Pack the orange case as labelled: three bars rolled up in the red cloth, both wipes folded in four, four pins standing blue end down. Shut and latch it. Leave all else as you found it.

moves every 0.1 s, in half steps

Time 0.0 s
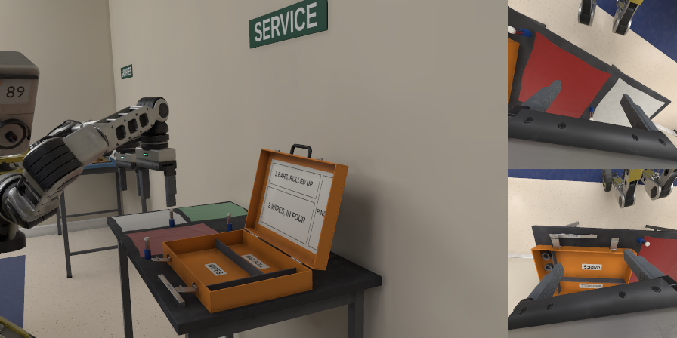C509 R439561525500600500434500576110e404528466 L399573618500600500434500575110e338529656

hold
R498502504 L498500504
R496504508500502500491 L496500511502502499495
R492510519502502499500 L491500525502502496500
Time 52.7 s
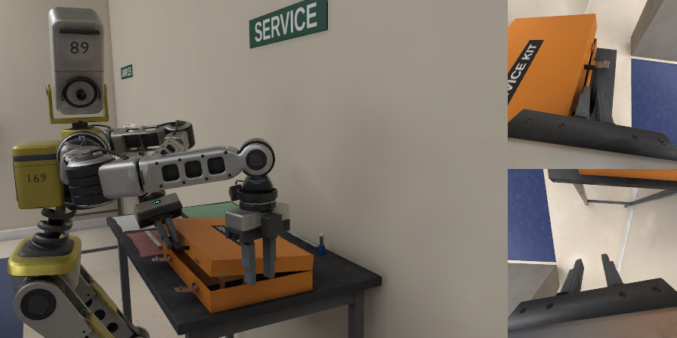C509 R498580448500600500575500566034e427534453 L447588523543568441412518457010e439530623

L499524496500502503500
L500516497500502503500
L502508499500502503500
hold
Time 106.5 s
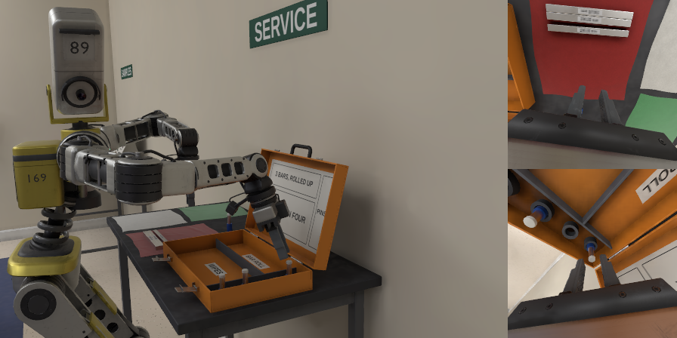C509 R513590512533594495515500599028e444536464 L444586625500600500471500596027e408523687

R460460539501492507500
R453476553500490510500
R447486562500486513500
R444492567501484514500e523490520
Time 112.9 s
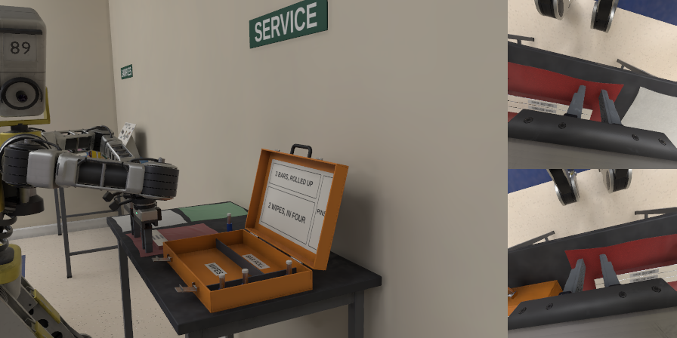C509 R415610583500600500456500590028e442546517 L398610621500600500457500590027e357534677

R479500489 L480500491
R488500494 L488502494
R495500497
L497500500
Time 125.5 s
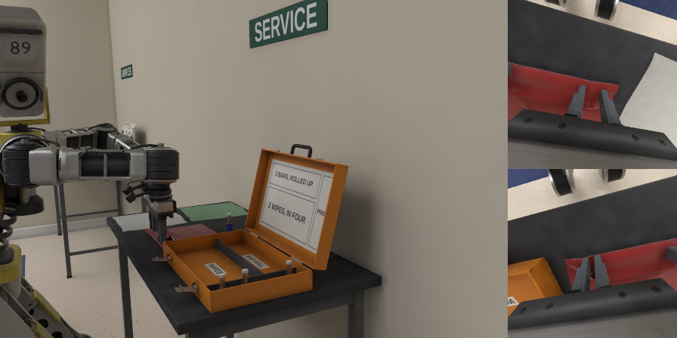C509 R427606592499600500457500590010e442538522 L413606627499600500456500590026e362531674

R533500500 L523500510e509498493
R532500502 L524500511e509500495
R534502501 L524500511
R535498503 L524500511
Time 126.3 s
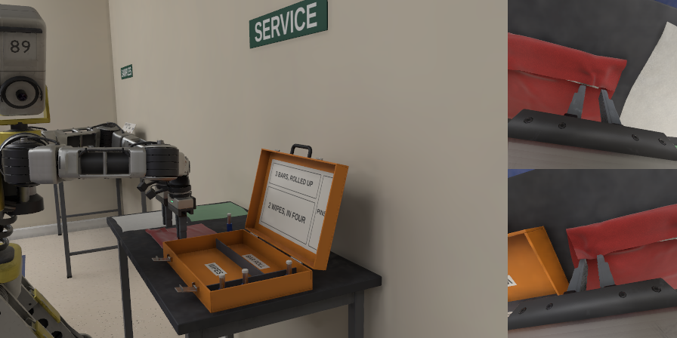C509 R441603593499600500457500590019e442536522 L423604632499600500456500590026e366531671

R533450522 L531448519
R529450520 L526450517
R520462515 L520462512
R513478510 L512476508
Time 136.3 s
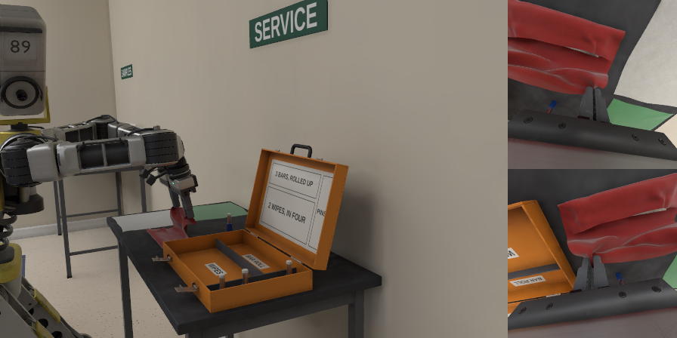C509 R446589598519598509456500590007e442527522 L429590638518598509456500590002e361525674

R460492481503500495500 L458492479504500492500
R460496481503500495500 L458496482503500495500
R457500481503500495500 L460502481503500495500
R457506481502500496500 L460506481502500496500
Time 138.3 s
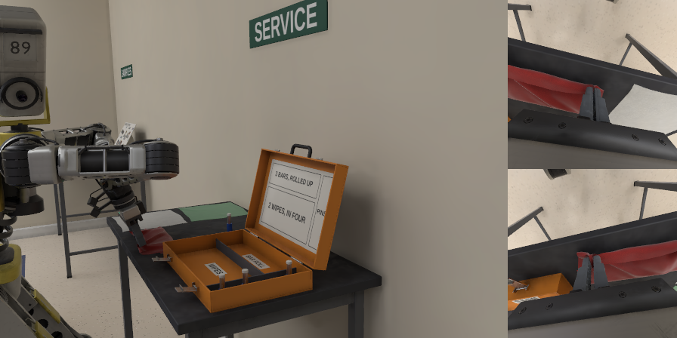C509 R413605583527595514456499590007e442535521 L396605622527595513457500590002e354532678

hold
L500500500
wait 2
R500504500 L500504500
R500508500 L500508500
R500510500 L500510500
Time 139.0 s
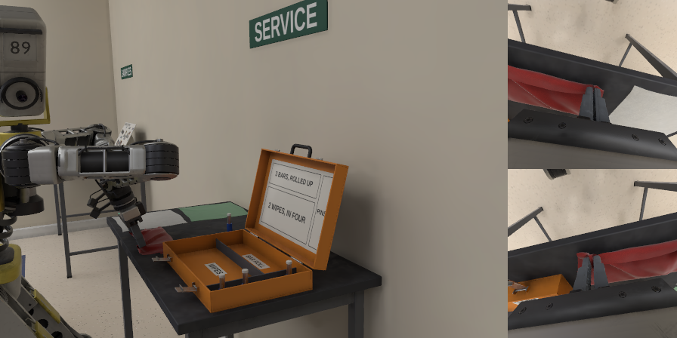C509 R413606583527595514456499590007e442535521 L396606622527595513457500590002e354533678

R500510500500500500503 L500510500500500500508
R500510497 L498508501
R502506496500500500510 L497506502500500500511
R502502496 L497502505
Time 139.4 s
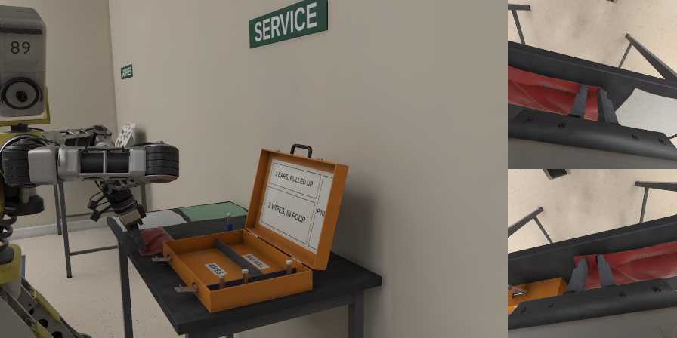C509 R413608582527595514457499590020e442536521 L396608622527595513457500590021e354534678

R501498494500500500508 L495500504500500500508
R501494492 L497496502
R502490493 L497492502
R500488497498500501500 L498488501500500503500
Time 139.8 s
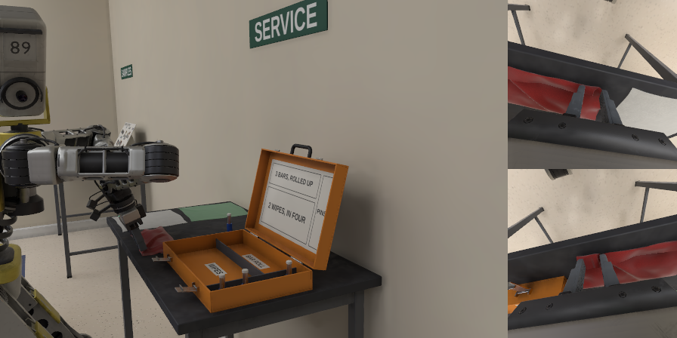C509 R413607581527595514457499590028e443536519 L395607623527595513456500590029e353533679

R498486501497500505493 L500486500498500507500
R501480504493500513500 L503480498494500512500
R506472511489500519491 L507476499494500518497
R515474522489500521500 L517478502490500523500
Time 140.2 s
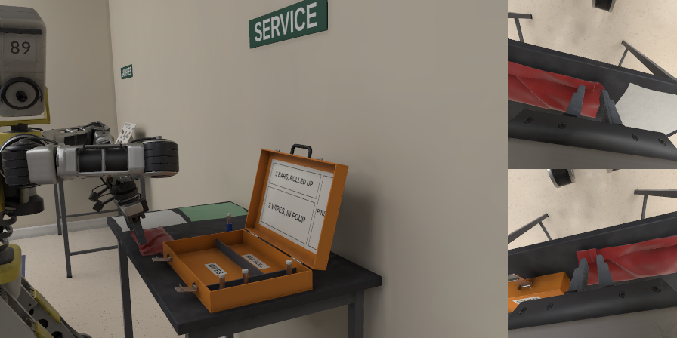C509 R413602582519598509457500590017e443533519 L395603623519598510456499590025e353530679

R521482529489500524497 L528484503489500524500
R525496531490500523500 L534496504489500521500
R522512528492500519500 L532508505491500517500
R513526520494500512500 L522522505494500512500e517504492
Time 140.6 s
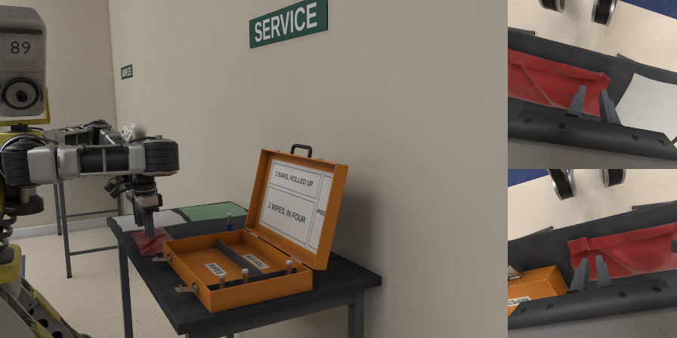C509 R418601588503600501457500590014e442533521 L402602623503600502457500590026e356529677

R507532509 L511530504498500507500
R500532500 L503530500
R495526494500500500500 L495526497
R489518489 L486518496
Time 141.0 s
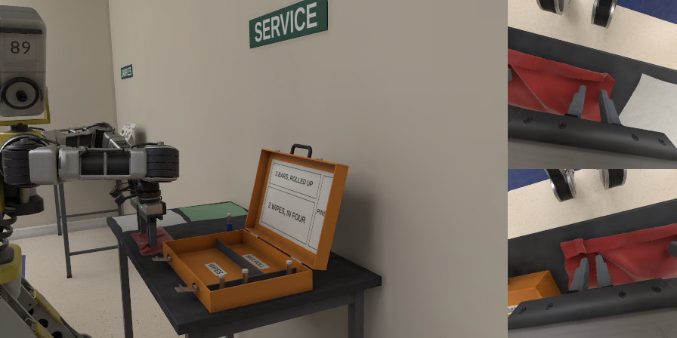C509 R419608589500600500457500590014e442537522 L403608624500600501457499590026e359532676

R485510484 L479510493
R482504481 L478504492
R481502479 L477502490
R482502481 L474502490
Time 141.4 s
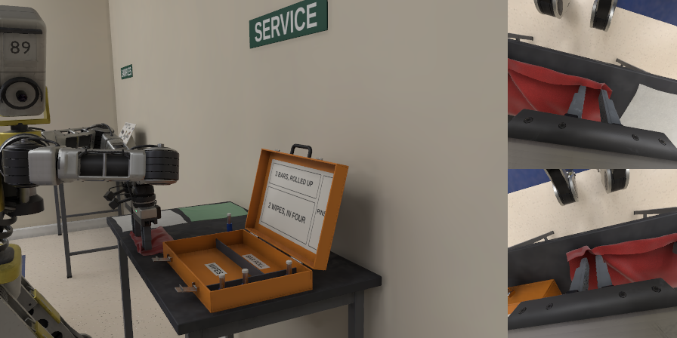C509 R415609585500600500456500590014e442538520 L398609622500600501457499590026e357532677

R482502481 L475502491
R479500481 L475502491
R479500481 L474500490
R482500481 L474500490
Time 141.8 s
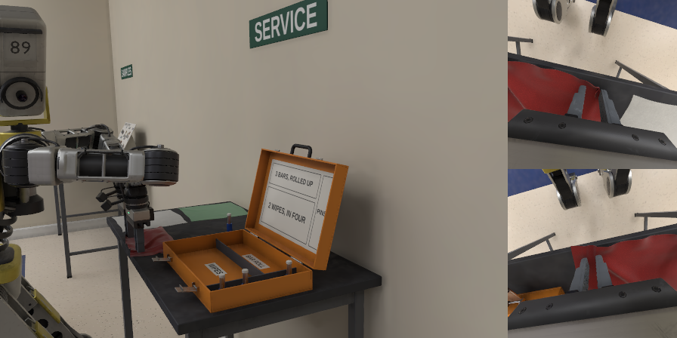C509 R411609581500600500457500590014e443538518 L393609620500600501457499590026e356533677

R484498480 L478496492
R489486483 L482484496
R497472487 L488470501
R504460492 L494460505
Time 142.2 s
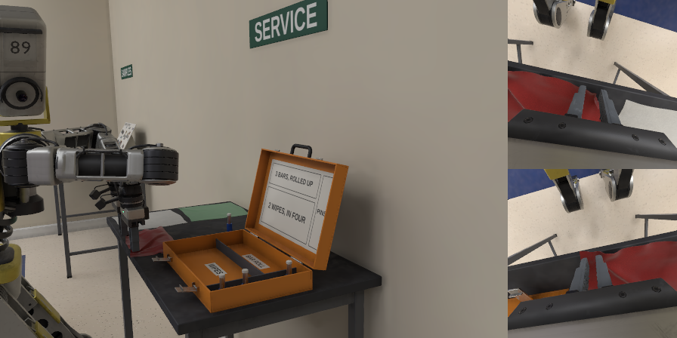C509 R409606577500600500457500590014e443537515 L389606619500600501457499590026e354531679

R508456494 L498456507
R508464497 L499466506
R506476498 L501480504
L502490503
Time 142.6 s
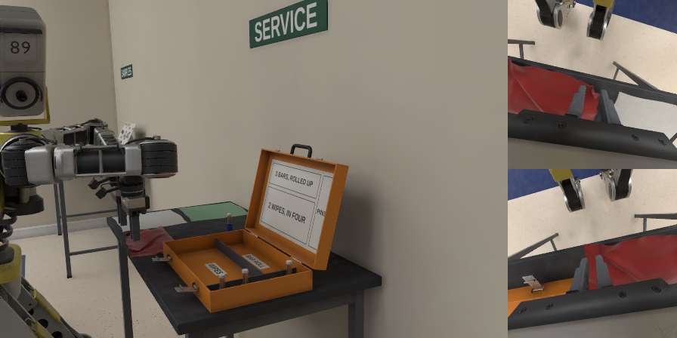C509 R410599576500600500457500590014e443532513 L389599620500600501457499590026e352528679

hold
L500500500
hold
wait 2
L499498506500498500500
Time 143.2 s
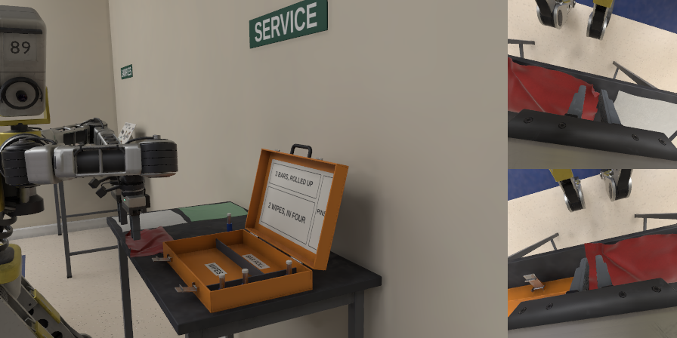C509 R410598576500600500457500590014e443532513 L389598620500600501456499590026e352528680

L500496513500492500503
R501498502500502500500 L500490523499486498500
R502498506500508500505 L499484534500480500503
R504496512500514500500 L498480545500474500500
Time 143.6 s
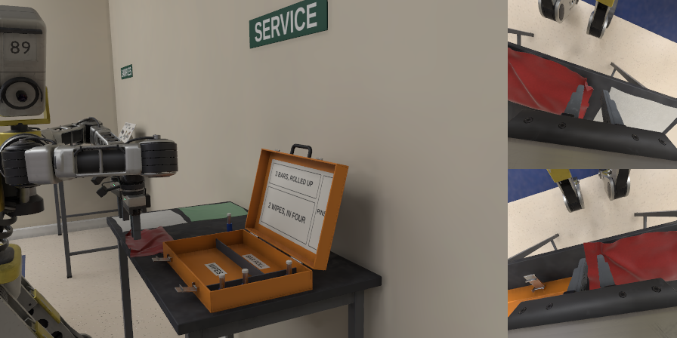C509 R410598577500600500460500592019e443532513 L388596626500600501446500584032e346527682

R507494515500520500506 L501478553500470500500e450490517
R509490518500526500500 L499480554500468500500e452488513
R511490520500532500507e498488517 L499480554500468500504
R510490523500534500500 L498482555498468501500
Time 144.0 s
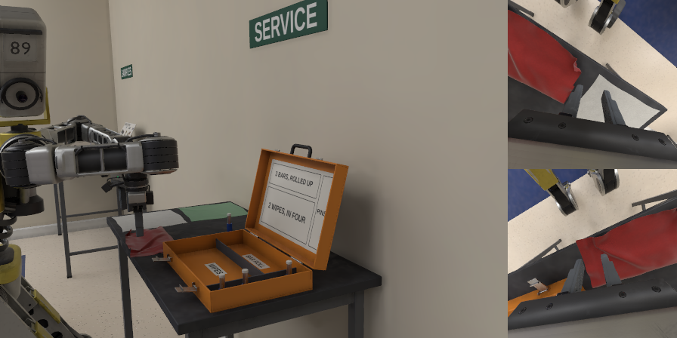C509 R412596581500600500480500598033e443531516 L388591638500600500427500569036e336525685

R510490523500534500506 L498486555498466501500
R510492523500532500500 L498492555497466500500
R510492523500532500503 L498496555496468501500
R510494523502534499500 L498500555494468502500
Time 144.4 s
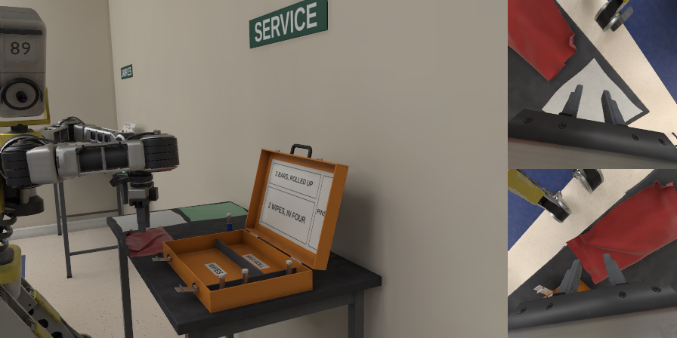C509 R414594586500600500505500600042e442530520 L388590650500600497413501549036e326526686

R510496523502532499503 L498502555493468501500
R510498525500532500500 L498502555494468499500
R508500527500534500500 L497502554496468501500
R507502525500534500500 L497502554494468502500
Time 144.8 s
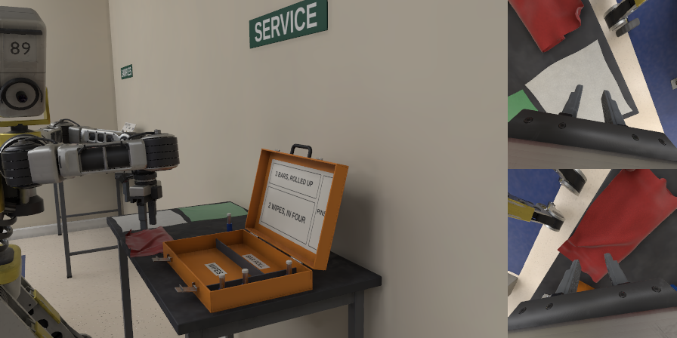C509 R416594591500600500530500595045e442530524 L387590662501600492403503526036e318529686

R509502524500532500504 L498500555493468501500
R509502524500532500500 L498500555494468499500e476498499
R509502524502532499503 L498500555496468501500
R509502524502532499500 L499502554496468501500
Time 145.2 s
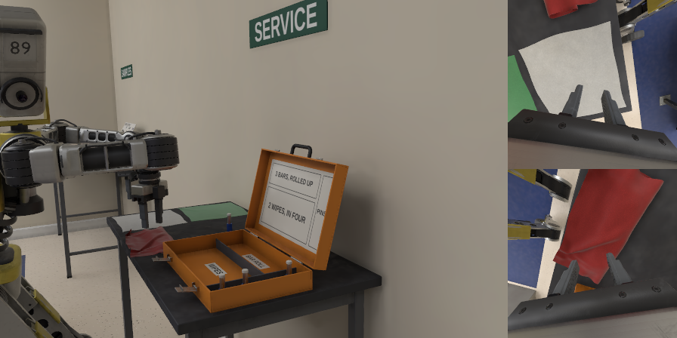C509 R418594597501600500552500585052e441531528 L387590674503599488400503502036e314529686

R510502525500534500500 L499502554493468501500
R508502527500534500500 L497500554494468499500
R509502524500532500505 L497500554496468501500
R509502524501532502500 L498502552496468501500
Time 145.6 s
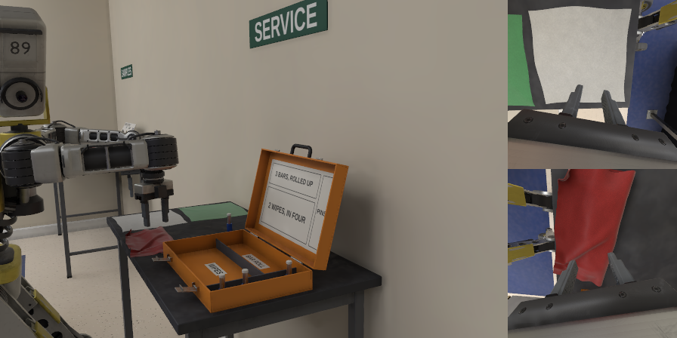C509 R420595602500600499572500570057e440531533 L386590686506599484403502477036e311530686

R510502525503532500500 L498502552493470501500
R508502527502532499500 L499502547494472499500
R507502525500532500504 L500500538497476500500
R507508522500530500500 L500500526498484501500
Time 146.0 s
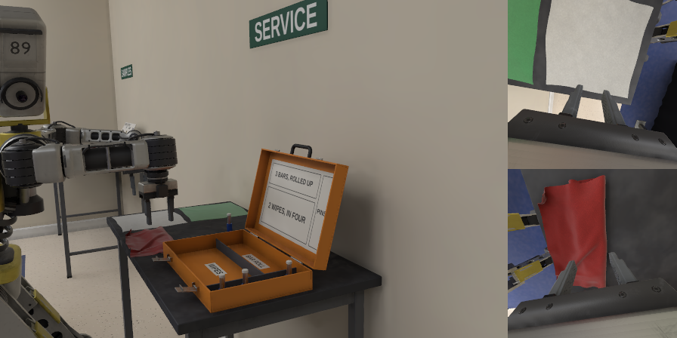C509 R422596608500600500586500550061e438532537 L386590695509598482409501459036e311531686

R506518518500526500500 L500500516498492501500
R506526513500518500500
R505530509500512500500
R501526504502506499500
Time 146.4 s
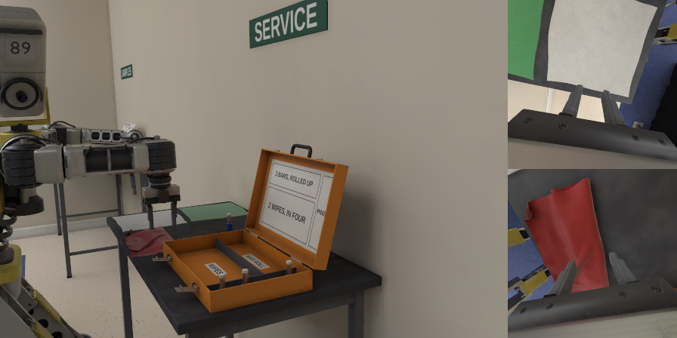C509 R423601610500600500592500539061e437535540 L386591696509598482410500457036e312531686

R500518503
R500510500500500500500
hold
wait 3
R500502500
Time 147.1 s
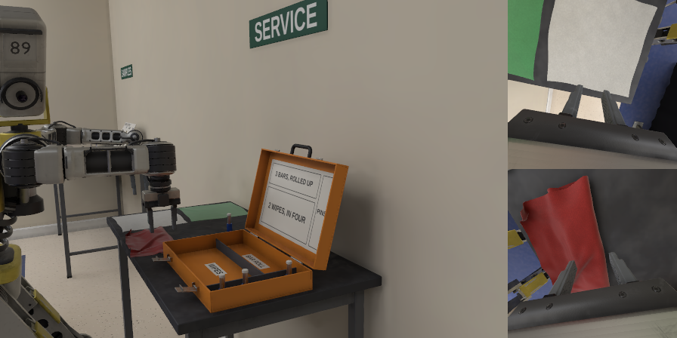C509 R423603610500600500592500538061e437536541 L386591696509598482410500457036e312531686

R500506500
R500510500
R500512500
R500512500
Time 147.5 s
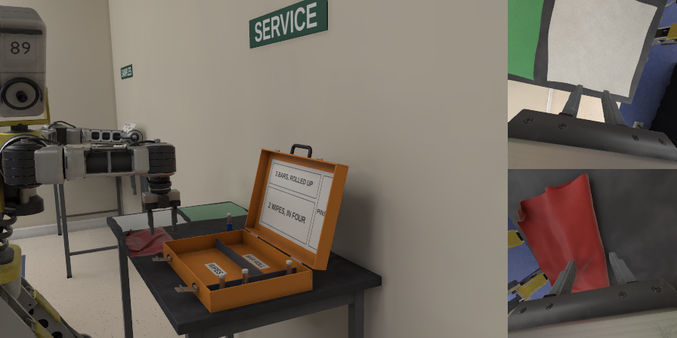C509 R423605610500600500592500538061e437537541 L386591696509598482410500457036e312531686

R500512500
R500512500
R500510500
R500510500
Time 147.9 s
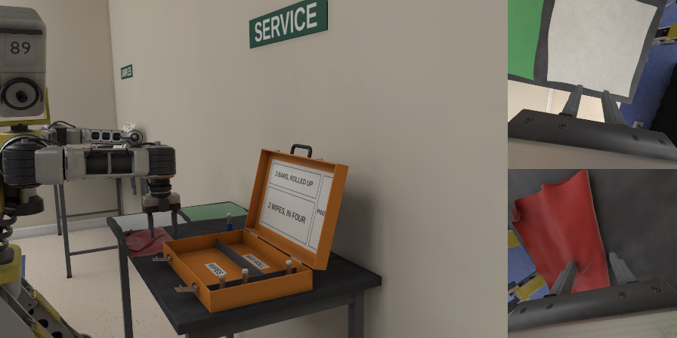C509 R423607610500600500592500539061e437539541 L386591696509598482410500457036e312531686

R500512500
R500512500
R500508500
R500506500
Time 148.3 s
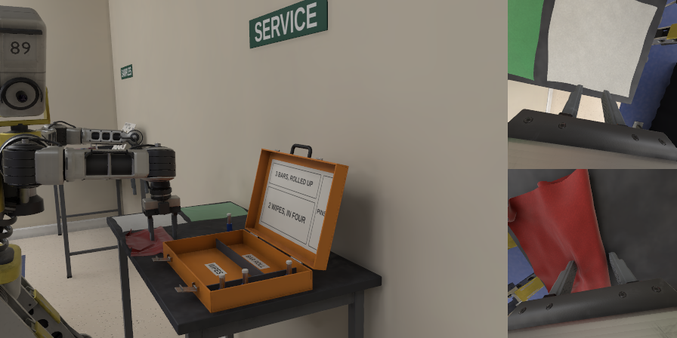C509 R423610610500600500592500538061e437540541 L386591696509598482410500457036e312531686

hold
hold
hold
R502500499500500500495
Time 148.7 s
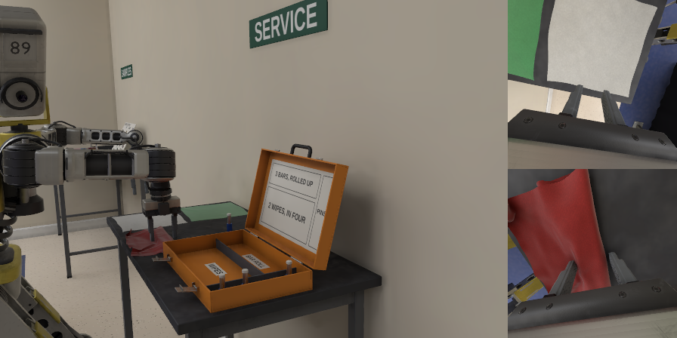C509 R423610610500600500592500538058e437540541 L386591696509598482410500457036e312531686

hold
R499500498
R497500500500500500495
hold
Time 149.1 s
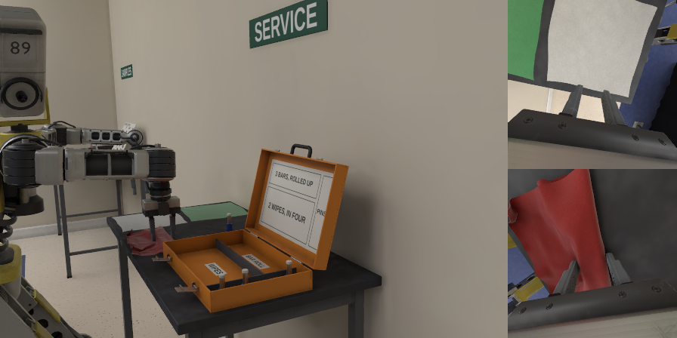C509 R423610610500600500592500538051e437540541 L386591696509598482410500457036e312531686

hold
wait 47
R500500500500500500494
hold
hold
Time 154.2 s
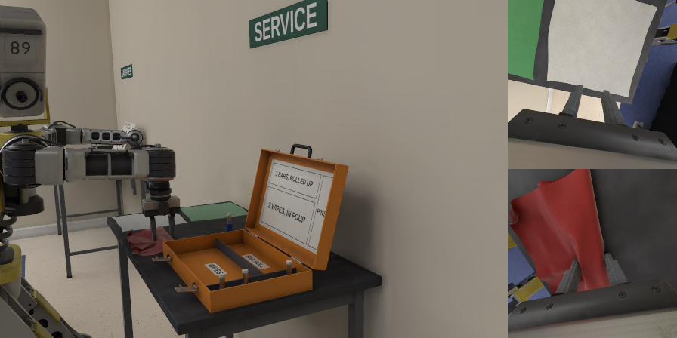C509 R423610610500600500592500538045e437540541 L386591696509598482410500457036e312531686

hold
R499500498500500500493
hold
hold
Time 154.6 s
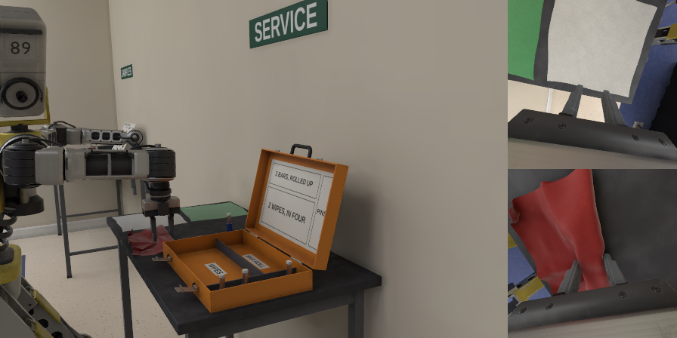C509 R423610610500600500592500538041e437540541 L386591696509598482410500457036e312531686

R500500500500500500490
R500500500500500500490
R500500500500500497490
R501498502502500499490
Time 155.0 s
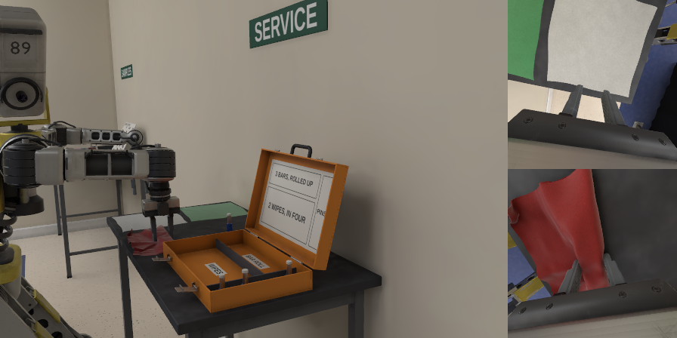C509 R422610610500600500592500539039e437540541 L386591696509598482410500457036e312531686

R500498500500500500490
R500500500500500497490
hold
R501498502
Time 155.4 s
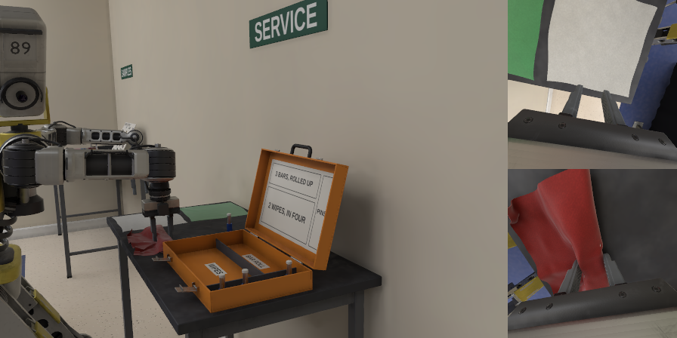C509 R422610610500600500592500539039e437540541 L386591696509598482410500457036e312531686

hold
hold
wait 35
R500496500
R500494500
